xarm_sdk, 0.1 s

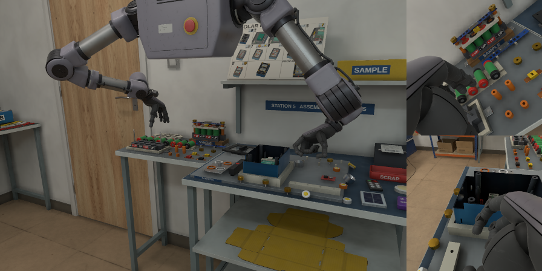R 210 -340 109, -56 1 -83, 13 99 -8, 26, tips 15 18 108, 23 74 109, 5 44 74, -11 40 66, -27 38 60. L 275 359 178, 0 0 -100, -100 0 0, 96, tips 15 12 123, 26 -105 124, 5 -106 125, -16 -106 122, -40 -102 103. Base. Camera -869 -517 451, 85 47 -23, 48 -88 -3
right.set_servo_cartesian([210.3, -339.7, 109.0, -174.7, -33.4, 169.7])
right.set_gripper_position(228)
right.move_thumb(15.0, 18.2, 108.5)
right.move_index(23.4, 74.4, 109.3)
right.move_middle(5.0, 43.5, 74.1)
right.move_ring(-11.3, 39.9, 65.7)
right.move_little(-27.1, 37.9, 59.6)
left.set_servo_cartesian([275.3, 359.1, 178.2, -179.9, -0.1, -90.0])
left.set_gripper_position(850)
left.move_thumb(15.0, 12.0, 123.1)
left.move_index(25.9, -105.4, 124.4)
left.move_middle(5.0, -106.2, 125.3)
left.move_ring(-16.1, -106.4, 121.7)
left.move_little(-39.7, -102.0, 103.2)
base.move(0.0, 0.0, 0.0)

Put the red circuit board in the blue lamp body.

right.set_servo_cartesian([209.5, -338.8, 108.7, -174.7, -33.5, 169.7])
right.set_gripper_position(230)
right.move_thumb(15.0, 18.1, 108.5)
right.move_index(23.3, 74.5, 109.3)
right.move_middle(5.0, 43.3, 73.9)
right.move_ring(-11.5, 39.9, 65.3)
right.move_little(-27.5, 38.4, 59.1)
left.set_servo_cartesian([274.5, 359.8, 178.2, -180.0, 0.0, -90.0])
left.move_thumb(15.0, 11.9, 123.1)
base.move(41.4, -29.6, 0.1)
